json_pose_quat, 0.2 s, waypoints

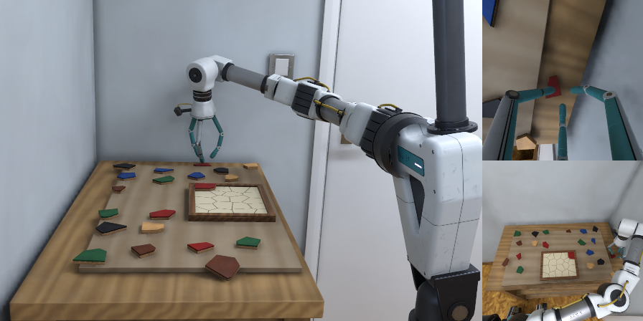R 459 -808 35, -7 -21 -98, -31 -93 22, 38, tips 0 -26 200, 22 13 200, -21 12 199. Base. Camera 546 936 476, -12 -96 -25, -99 11 4
{"arm": {"position": [0.459, -0.808, 0.035], "rotation": [0.107, 0.981, -0.160, -0.016], "gripper": 0.038, "thumb": [0.000, -0.026, 0.200], "index": [0.022, 0.013, 0.200], "middle": [-0.021, 0.012, 0.199]}, "base": [0.000, 0.000, 0.000]}

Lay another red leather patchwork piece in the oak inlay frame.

{"arm": {"position": [0.459, -0.800, 0.033], "rotation": [0.061, 0.985, -0.161, -0.007], "gripper": 0.042, "thumb": [0.000, -0.028, 0.199], "index": [0.024, 0.014, 0.199], "middle": [-0.023, 0.013, 0.199]}}
